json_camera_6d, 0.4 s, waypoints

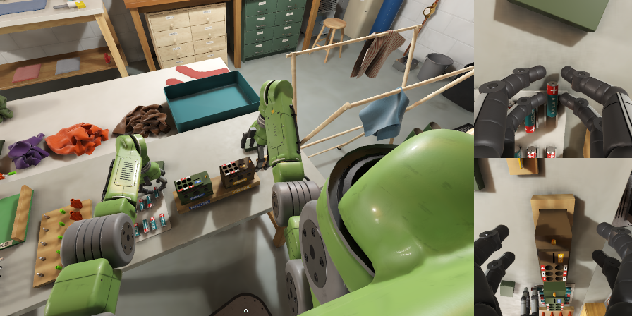R 62 -8 799, -19 67 72, 39 72 -57, 100, tips 18 -58 147, 18 58 147, -18 58 147, -18 -58 147. L -320 108 857, -4 54 84, 92 -31 24, 16, tips 18 16 147, 18 -16 147, -18 -17 147, -18 17 147. Base. Camera 1616, 0 -62 -79
{"right": {"position": [0.062, -0.008, 0.799], "rotation": [0.899, -0.171, 0.402, 0.393, 0.721, -0.571], "gripper": 0.100, "thumb": [0.018, -0.058, 0.147], "index": [0.018, 0.058, 0.147], "middle": [-0.018, 0.058, 0.147], "ring": [-0.018, -0.058, 0.147]}, "left": {"position": [-0.320, 0.108, 0.857], "rotation": [-0.389, -0.783, 0.486, 0.920, -0.306, 0.244], "gripper": 0.016, "thumb": [0.018, 0.016, 0.147], "index": [0.018, -0.016, 0.147], "middle": [-0.018, -0.017, 0.147], "ring": [-0.018, 0.017, 0.147]}, "base": [0.000, 0.000, 0.000]}

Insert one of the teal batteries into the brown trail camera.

{"right": {"position": [0.062, -0.008, 0.800], "rotation": [0.899, -0.171, 0.403, 0.393, 0.721, -0.571], "gripper": 0.100, "thumb": [0.018, -0.058, 0.147], "index": [0.018, 0.058, 0.147], "middle": [-0.018, 0.058, 0.147], "ring": [-0.018, -0.058, 0.146]}, "left": {"position": [-0.324, 0.106, 0.866], "rotation": [-0.381, -0.785, 0.489, 0.924, -0.299, 0.240], "gripper": 0.016, "thumb": [0.018, 0.016, 0.147], "index": [0.018, -0.016, 0.147], "middle": [-0.018, -0.016, 0.147], "ring": [-0.018, 0.016, 0.146]}, "base": [0.000, 0.000, 0.000]}
